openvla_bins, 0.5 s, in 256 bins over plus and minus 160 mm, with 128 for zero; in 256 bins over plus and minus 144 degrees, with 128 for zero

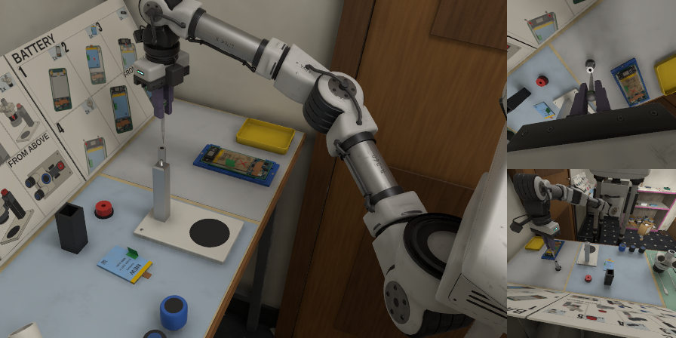R -191 -125 1045, -10 79 61, 60 -44 66, 14. Base. Camera 1577, 10 -79 -61

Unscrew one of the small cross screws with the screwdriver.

166 124 141 124 165 157 0 128 128 128
